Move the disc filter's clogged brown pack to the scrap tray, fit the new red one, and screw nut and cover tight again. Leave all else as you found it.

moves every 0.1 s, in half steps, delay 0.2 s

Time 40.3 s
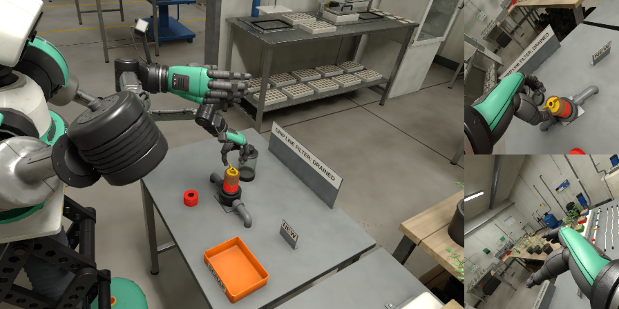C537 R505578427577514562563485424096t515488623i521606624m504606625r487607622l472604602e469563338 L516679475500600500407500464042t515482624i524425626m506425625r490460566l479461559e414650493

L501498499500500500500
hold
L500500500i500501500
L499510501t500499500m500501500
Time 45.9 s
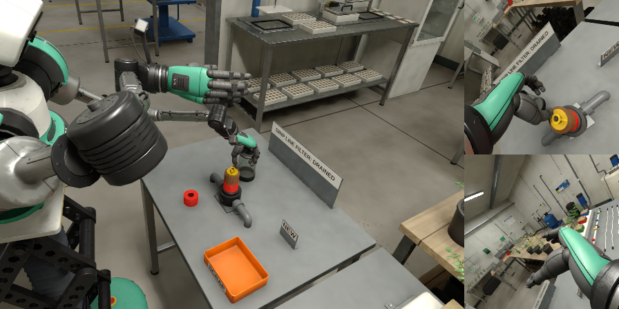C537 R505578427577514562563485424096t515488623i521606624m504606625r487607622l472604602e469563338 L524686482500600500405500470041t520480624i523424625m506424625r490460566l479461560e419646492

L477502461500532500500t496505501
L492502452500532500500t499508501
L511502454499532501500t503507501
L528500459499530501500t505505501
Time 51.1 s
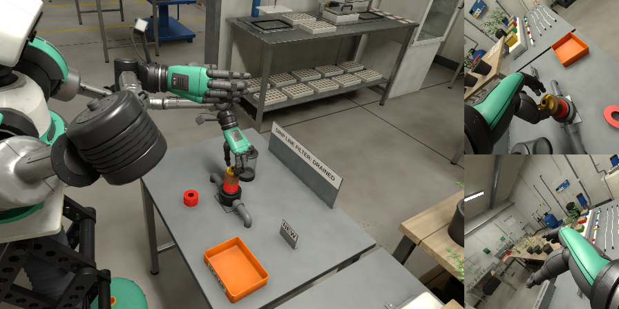C537 R505578427577514562563485424096t515488623i521606624m504606625r487607622l472604602e469563338 L516686475499600500441500581036t515478624i524427625m506427625r490460566l479461559e421639497

L497506500500496500500t500490500i500511500m500511500
L499502501500498500500t500498499i500500499m500501499r500500499l500500499
Lt501492497i499500499m500504497r500500497l501500497
Lt502485495i499503498m499507496
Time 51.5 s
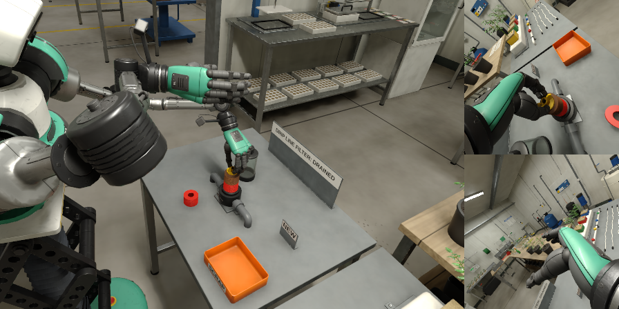C537 R505578427577514562563485424096t515488623i521606624m504606625r487607622l472604602e469563338 L516686475500600500439500579021t515472625i524438626m507435627r490460566l478461560e421640497

L499502499t502485495r500500497l501499497
L499498499500498500500r500500497l501500497
L500494500l501500498
L500492500500484500500r500500497l500500498
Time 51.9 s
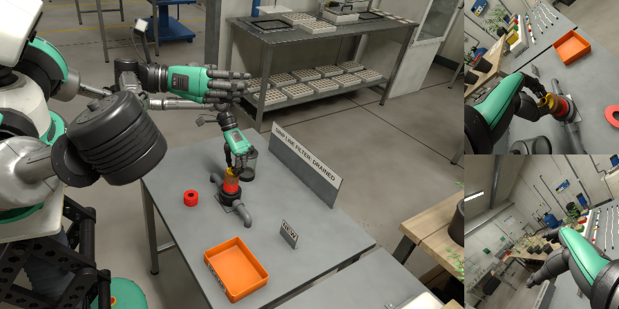C537 R505578427577514562563485424096t515488623i521606624m504606625r487607622l472604602e469563338 L516687475500600500439500579021t515471624i524436625m506433626r490460563l479460557e421640497

L499492499500466500500l500500498
L499492499500454500500
L499492499499448501500r500499497l500499498
L500492497500460500500
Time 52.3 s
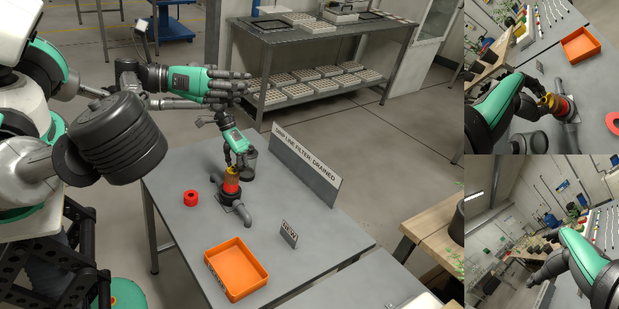C537 R505578428577514562563485424096t515488623i521606624m504606625r487607622l472604602e469563338 L516686476500600500426500568019t515470624i523439624m505433626r490460560l479461554e418641499

hold
Lr499499499l500499499
hold
hold
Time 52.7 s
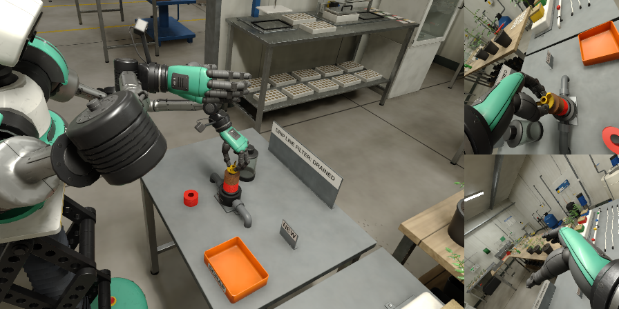C537 R505578427577514562563485424096t515488623i521606624m504606625r487607622l472604602e469563338 L516685476500600500413500550019t515470624i523439624m505433626r490459557l478459552e414644501

L500486497r500499499l500499499
L500466497
L492462486500496500500
L479472470499490501500
L466500450499484501500
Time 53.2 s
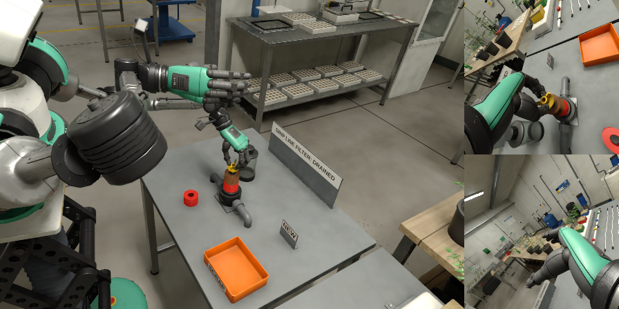C537 R505578427577514562563485424096t515488623i521606624m504606625r487607622l472604602e469563338 L516681475500600500413500550019t515469623i523439624m506433626r490458556l478458551e414643501

L459530434501476501500
L455562427501466501500
L457584427500460500500
L464602437500458500500
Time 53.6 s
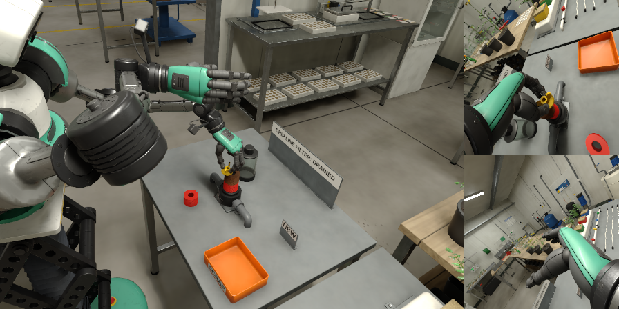C537 R505578427577514562563485424096t515488623i521606624m504606625r487607622l472604602e469563338 L509681465500600500408500539019t515469623i523439624m506433626r490458556l478458551e409647501

L471612450500458500500
L478612466500464500500e474538453
L486604480500472500500
L495584491500482500500
